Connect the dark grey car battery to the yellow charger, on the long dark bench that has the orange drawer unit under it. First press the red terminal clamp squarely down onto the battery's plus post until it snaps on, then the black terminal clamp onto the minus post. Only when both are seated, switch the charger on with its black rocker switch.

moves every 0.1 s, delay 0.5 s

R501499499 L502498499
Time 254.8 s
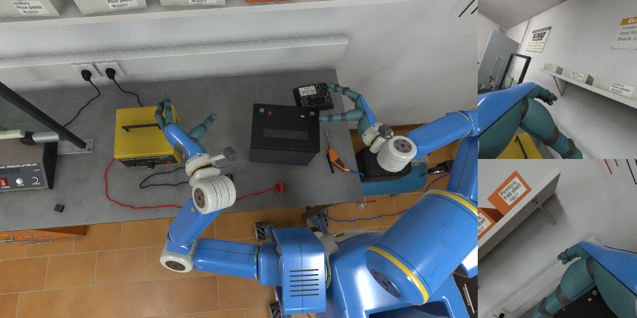C572 R560677350408518534537513592096t515488623i521606624m504606625e671680336 L468653332514532594593528477096t515512623i521394624m504394625e455717251

hold
B499503500
R502498499 B497505500
B496507500
B496508500
B496507500
B497505500
B498503500
L504498500
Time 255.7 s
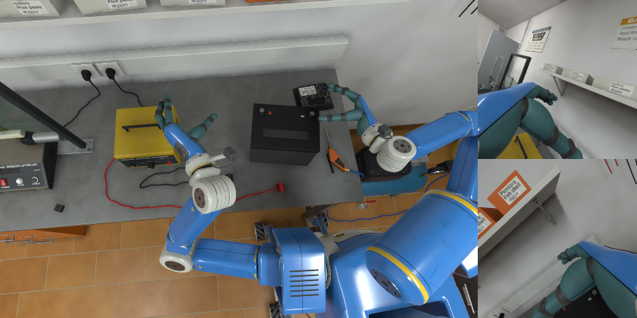C572 R560677350408518534537513592096t515488623i521606624m504606625e670680335 L468653332514532594593528477096t515512623i521394624m504394625e454717250

hold
hold
hold
hold
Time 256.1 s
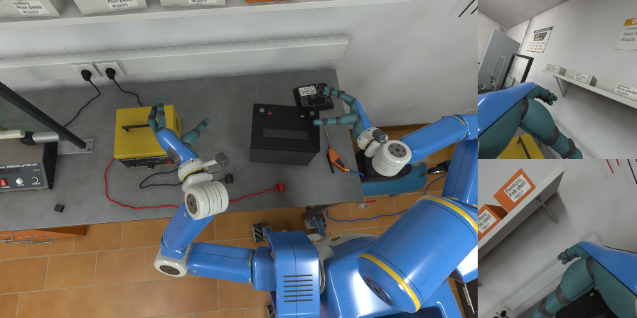C572 R556677347408519534537513592096t515488623i521606624m504606625e667679333 L464653329514532594593527477096t515512623i521394624m504394625e452717248

hold
hold
hold
hold
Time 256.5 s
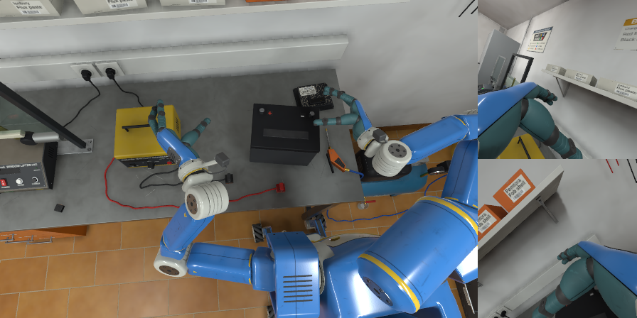C572 R557677347408518534537513592096t515488623i521606624m504606625e667680333 L465653329514532594593528477096t515512623i521394624m504394625e451717248

hold
hold
hold
hold
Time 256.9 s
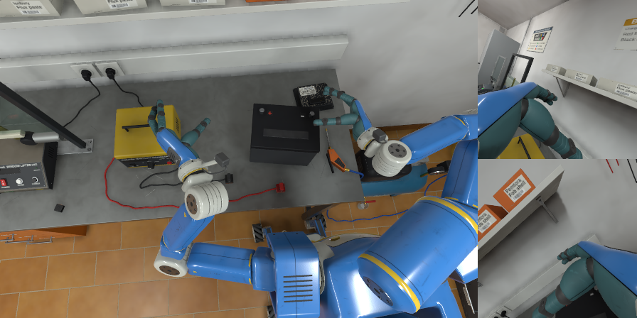C572 R556677347408519534537513592096t515488623i521606624m504606625e667679333 L464653329514532594593528477096t515512623i521394624m504394625e451717248

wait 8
B496500500
B485500500
B470500500
B459500500
B458500500
B467500500
B483500500
B495506500
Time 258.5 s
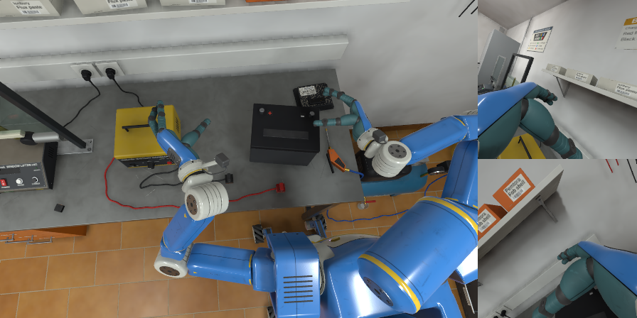C572 R556677346408519534537513592096t515488623i521606624m504606625e667679330 L464654328514532594593527477096t515512623i521394624m504394625e452717245

B497519500
B493534500
B489546500
B487553499
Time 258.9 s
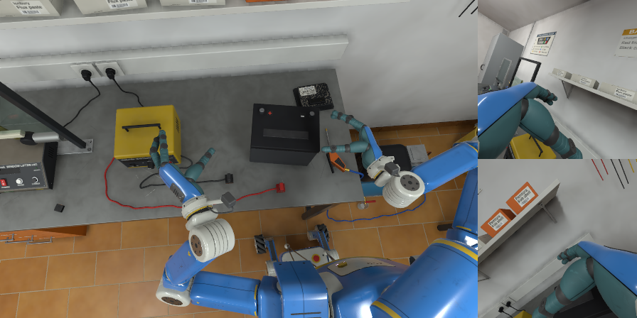C572 R560675325408518534537512592096t515488623i521606624m504606625e670679314 L468652307514531594593528477096t515512623i521394624m504394625e455717229

B487554499
B488548500
B490538500
B494524500
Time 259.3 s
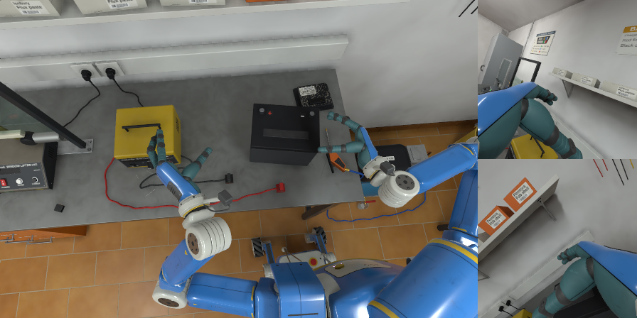C572 R558678328408518534537514592096t515488623i521606624m504606625e663680310 L466653310514533593593528477096t515512623i521394624m504394625e448717225

B498509500
hold
hold
hold
